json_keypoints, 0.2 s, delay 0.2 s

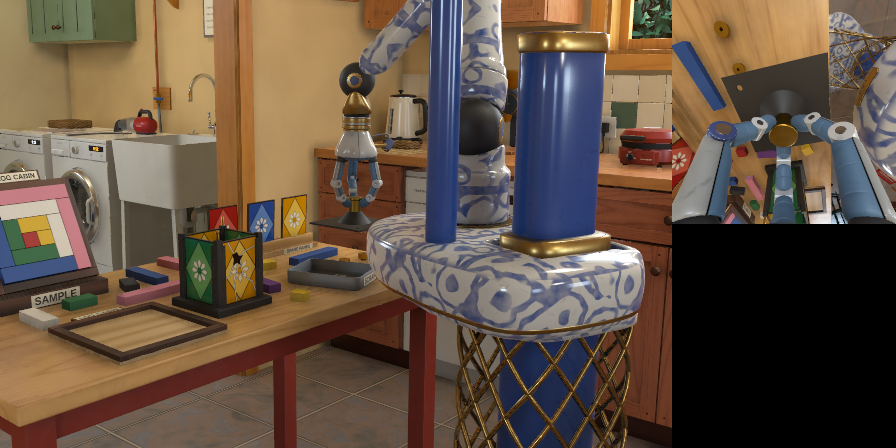R 345 89 168, 0 1 -100, -93 35 0, 21, tips 0 -19 145, 16 9 145, -16 9 145. Base. Camera -1143 913 441, 87 -46 -19, -46 -89 0
{"arm": {"points": [344.5, 87.4, 287.8, 363.6, 81.9, 167.7, 325.5, 96.4, 167.9], "thumb": [0.0, -18.6, 145.1], "index": [15.5, 8.7, 144.8], "middle": [-16.4, 9.0, 144.7]}, "base": [0.0, 0.0, 0.000]}

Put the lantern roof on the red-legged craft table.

{"arm": {"points": [361.6, -4.0, 233.6, 374.2, -8.3, 113.7, 350.0, 1.2, 113.6], "thumb": [0.0, -9.6, 140.7], "index": [4.4, 1.2, 138.1], "middle": [-4.7, 2.1, 138.5]}}
